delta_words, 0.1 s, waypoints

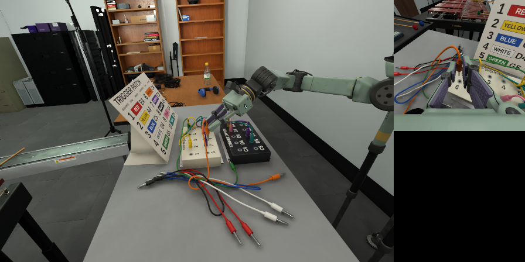R 32 291 553, -78 48 -39, -45 -1 89, 13. Base. Camera 447, -3 49 87, 100 6 0

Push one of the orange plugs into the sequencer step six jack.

R left 2 down 17 away 1 tipnear 1 tipleft 1 close 13 B500500500
